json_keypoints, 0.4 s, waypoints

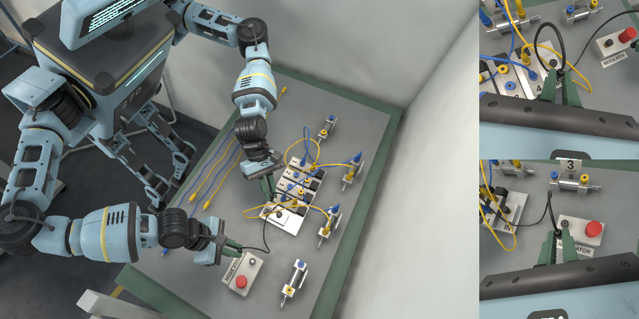R 644 -294 120, 62 28 -74, 42 -91 1, 11. L 650 -104 120, 54 -39 -74, -58 -82 1, 11. Base. Camera 765 -467 939, -27 44 -86, 87 49 -1
{"right": {"points": [570.3, -328.5, 208.1, 637.6, -280.3, 119.8, 650.8, -308.6, 119.9]}, "left": {"points": [584.2, -56.7, 209.3, 640.5, -116.7, 120.6, 658.6, -91.1, 120.3]}, "base": [0.0, 0.0, 0.000]}

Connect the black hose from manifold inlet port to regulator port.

{"right": {"points": [604.8, -323.6, 186.2, 674.5, -280.5, 97.9, 683.1, -299.0, 98.1]}, "left": {"points": [618.6, -68.5, 188.3, 677.5, -123.0, 98.5, 689.1, -106.7, 98.4]}, "base": [0.4, -0.3, 0.000]}
